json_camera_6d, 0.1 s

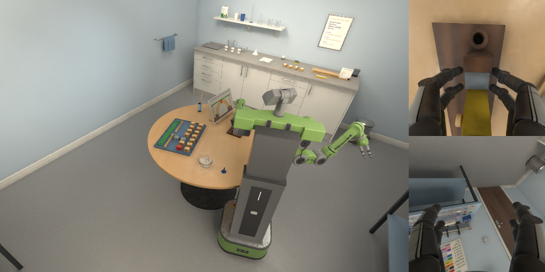R 1181 84 1625, 66 54 53, 25 -82 52, 126, tips 18 -74 147, 18 74 147, -18 74 147, -18 -74 147. L 324 -113 2253, -6 79 61, -88 -33 35, 52, tips 18 34 146, 18 -33 146, -18 -34 147, -18 34 147. Base. Camera 1332, 6 -79 -61
{"right": {"position": [1.181, 0.084, 1.625], "rotation": [-0.711, 0.209, 0.671, 0.250, -0.817, 0.519], "gripper": 0.126, "thumb": [0.018, -0.074, 0.147], "index": [0.018, 0.074, 0.147], "middle": [-0.018, 0.074, 0.147], "ring": [-0.018, -0.074, 0.147]}, "left": {"position": [0.324, -0.113, 2.253], "rotation": [-0.476, 0.513, -0.714, -0.878, -0.330, 0.347], "gripper": 0.052, "thumb": [0.018, 0.034, 0.146], "index": [0.018, -0.033, 0.146], "middle": [-0.018, -0.034, 0.147], "ring": [-0.018, 0.034, 0.147]}, "base": [0.000, 0.000, 0.000]}

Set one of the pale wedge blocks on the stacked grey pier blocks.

{"right": {"position": [1.181, 0.084, 1.625], "rotation": [-0.710, 0.209, 0.672, 0.249, -0.818, 0.518], "gripper": 0.126, "thumb": [0.018, -0.074, 0.147], "index": [0.018, 0.074, 0.147], "middle": [-0.018, 0.074, 0.147], "ring": [-0.018, -0.074, 0.147]}, "left": {"position": [0.324, -0.116, 2.250], "rotation": [-0.475, 0.513, -0.715, -0.878, -0.330, 0.347], "gripper": 0.052, "thumb": [0.018, 0.034, 0.146], "index": [0.018, -0.034, 0.146], "middle": [-0.018, -0.034, 0.147], "ring": [-0.018, 0.034, 0.147]}, "base": [0.000, 0.000, 0.000]}
